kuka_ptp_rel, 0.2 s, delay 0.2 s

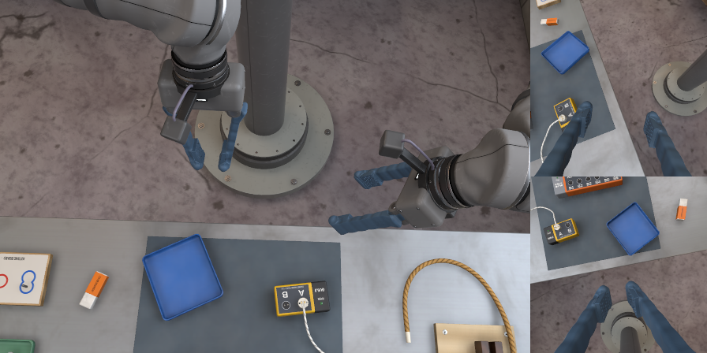R joints 100 13 -90 92 -129 106 -142, 558 35 209, 27 3 -96, 12 -99 1, 21. L joints 76 53 -66 85 -103 105 -115, 571 254 167, -4 -54 -84, -93 33 -17, 74. Camera 810 166 843, -35 -7 -93, -19 98 0

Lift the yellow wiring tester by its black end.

R: PTP_REL {A1 -0.89, A2 -3.03, A3 -0.37, A4 -4.63, A5 -1.54, A6 -2.76, A7 0.52}
L: PTP_REL {A1 -2.32, A2 -2.48, A3 1.80, A4 -6.27, A5 1.97, A6 -3.46, A7 3.91}
